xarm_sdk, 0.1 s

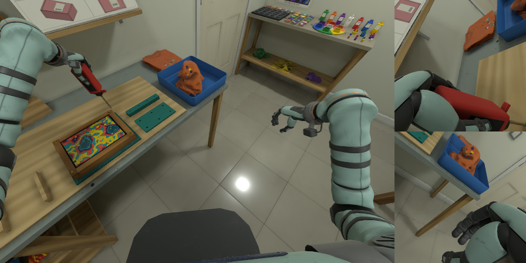R 422 -333 155, 0 0 -100, 94 34 0, 21, tips 13 23 105, 18 57 105, 4 56 105. L 641 366 242, 6 12 -99, -100 7 -5, 34, tips 26 -13 104, 17 -60 106, 4 -59 104. Base. Camera 128 -6 574, 57 -6 -82, -8 -100 1
right.set_servo_cartesian([422.2, -333.2, 155.5, -179.9, -0.2, 109.7])
right.set_gripper_position(224)
right.move_thumb(12.6, 22.6, 104.6)
right.move_index(18.1, 56.7, 104.9)
right.move_middle(3.5, 56.1, 105.4)
left.set_servo_cartesian([641.2, 365.8, 242.1, -177.0, 7.2, -93.9])
left.set_gripper_position(358)
left.move_thumb(26.2, -13.3, 104.0)
left.move_index(16.8, -60.4, 106.0)
left.move_middle(4.1, -59.3, 104.3)
base.move(0.0, 0.0, 0.0)

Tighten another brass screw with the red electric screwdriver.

right.set_servo_cartesian([421.9, -333.4, 155.3, -179.9, -0.1, 109.7])
right.set_gripper_position(225)
right.move_index(18.0, 57.3, 105.2)
right.move_middle(3.5, 56.0, 105.3)
left.set_servo_cartesian([641.1, 365.2, 242.9, -177.0, 7.2, -93.9])
left.set_gripper_position(197)
left.move_thumb(23.8, -46.9, 93.2)
left.move_index(16.9, -35.7, 97.5)
left.move_middle(4.0, -51.8, 101.5)
base.move(0.1, 0.1, 0.0)
